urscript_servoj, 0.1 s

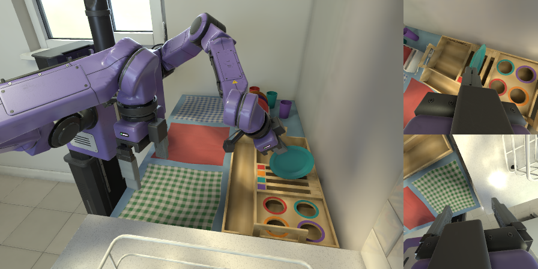R joints 155 70 54 129 -16 -123 97, 348 -260 1067, 0 0 -100, 0 -100 0, 94. L joints 125 -13 51 67 -43 -106 122, 581 8 999, 42 54 -73, 46 -82 -35, 3. Torso joints 691. Base. Camera 621 -588 1405, -35 77 -54, 92 40 -2
servoj([2.7126, 1.2296, 0.9368, 2.2500, -0.2819, -2.1401, 1.6851]) # right
rq_move(0) # right
servoj([2.1773, -0.2329, 0.8933, 1.1772, -0.7514, -1.8496, 2.1226]) # left
rq_move(247) # left
set_torso([0.691])
set_base([0.000, 0.000, 0.0000])

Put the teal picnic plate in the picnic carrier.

servoj([2.7126, 1.2287, 0.9370, 2.2500, -0.2816, -2.1395, 1.6854]) # right
servoj([2.1708, -0.2350, 0.8882, 1.1794, -0.7579, -1.8409, 2.1253]) # left
rq_move(249) # left
set_base([0.000, 0.000, -0.0003])
